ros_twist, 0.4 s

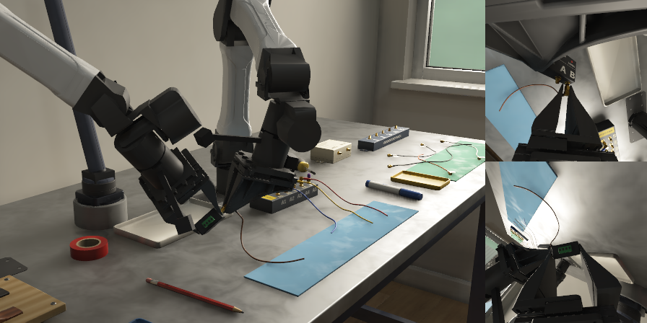R 277 16 71, -5 69 -73, -43 -67 -60, 45. L 261 83 73, -22 -20 -95, -87 48 10, 11. Camera 920 -605 417, -65 71 -27, 74 67 0

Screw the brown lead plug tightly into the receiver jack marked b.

right_twist: {linear: {x: 0.000, y: -0.001, z: -0.001}, angular: {x: -0.01, y: 0.00, z: 0.00}}
right_gripper: {position: 0.034}
left_twist: {linear: {x: -0.002, y: -0.001, z: -0.001}, angular: {x: -0.35, y: -0.61, z: -0.56}}
left_gripper: {position: 0.000}
